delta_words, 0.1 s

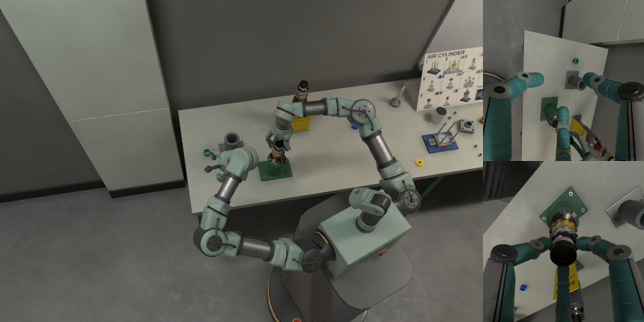R 195 1620 939, 0 100 0, -49 0 87, 39, tips 0 -28 147, 24 14 147, -24 14 147. L -42 1483 762, -33 87 36, -69 -48 54, 60, tips 0 38 147, 33 -19 147, -33 -19 147. Base. Camera 2692, 2 88 47, 100 -2 0

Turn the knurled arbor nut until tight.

R right 0 tipaway 0 close 9t500505500i496497500m505498500 L right 0 open 1t500501500i501500500m500500500 B500500500
